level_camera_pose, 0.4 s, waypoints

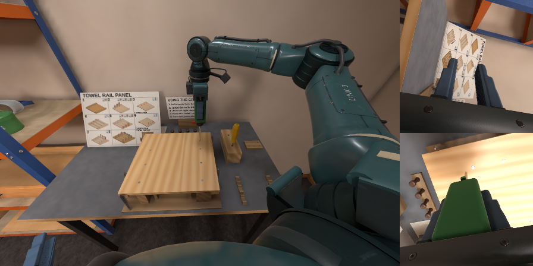R -1 258 457, -1 100 -1, 6 -1 -100, 42. L -394 430 98, -51 2 86, -2 -100 1, 26. Base. Head -32 38. Camera 542, 0 62 79, 100 0 0
R500564364499600499506499400042 L402608275449502586498400501026 B500500500 E500500

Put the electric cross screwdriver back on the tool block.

R529569390500600499506499400032
